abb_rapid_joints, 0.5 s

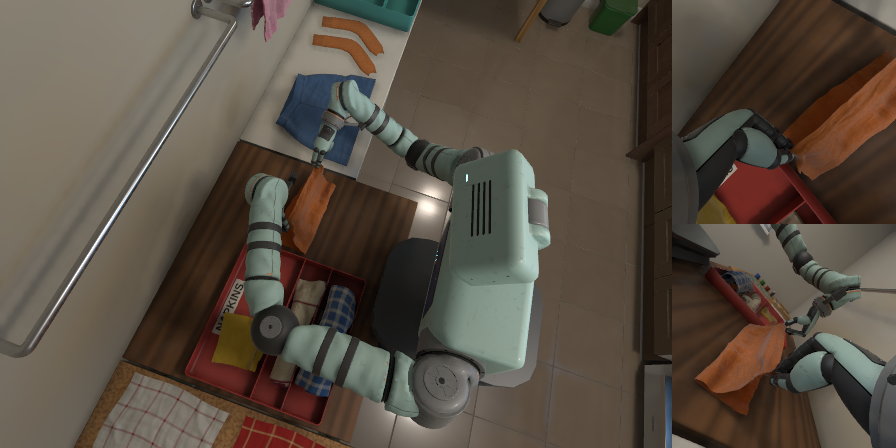R joints 27 34 15 101 131 -118 -20, 467 -260 90, 12 37 -92, 14 91 38, 0, tips 13 34 105, 17 40 105, 5 37 105. L joints 93 21 -71 74 119 -109 106, 483 -53 91, -61 0 -79, -79 0 61, 0, tips 11 -37 104, 19 -39 104, 2 -39 106. Torso joints 201. Base. Camera 315 278 1024, 4 -38 -92, -95 -31 8
T_ROB_R: MoveAbsJ [26.7,34.3,14.9,100.9,130.6,-118.2,-19.9], vmax, fine, tool0;
T_ROB_R: g_MoveTo 0.0;
T_ROB_R: Set_thumb [13.5,34.0,104.8];
T_ROB_R: Set_index [17.1,40.3,104.9];
T_ROB_R: Set_middle [5.1,37.1,104.8];
T_ROB_L: MoveAbsJ [92.6,21.4,-70.7,74.0,118.7,-109.0,105.6], vmax, fine, tool0;
T_ROB_L: g_MoveTo 0.0;
T_ROB_L: Set_thumb [10.7,-37.2,103.7];
T_ROB_L: Set_index [18.5,-38.9,104.5];
T_ROB_L: Set_middle [1.9,-38.9,106.1];
Set_torso [201.5];
Set_base [0.0,0.0,0.0];

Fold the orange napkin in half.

T_ROB_R: MoveAbsJ [23.3,36.2,16.8,108.1,132.4,-116.3,-17.3], vmax, fine, tool0;
T_ROB_R: Set_thumb [14.7,54.6,95.6];
T_ROB_R: Set_index [16.2,26.6,98.3];
T_ROB_R: Set_middle [4.1,31.5,101.5];
T_ROB_L: MoveAbsJ [94.3,25.6,-71.3,87.9,115.6,-109.3,116.3], vmax, fine, tool0;
T_ROB_L: g_MoveTo 0.4;
T_ROB_L: Set_thumb [14.7,-54.9,95.6];
T_ROB_L: Set_index [15.3,-26.5,98.6];
T_ROB_L: Set_middle [4.4,-31.3,101.0];
Set_base [0.2,0.0,0.0];
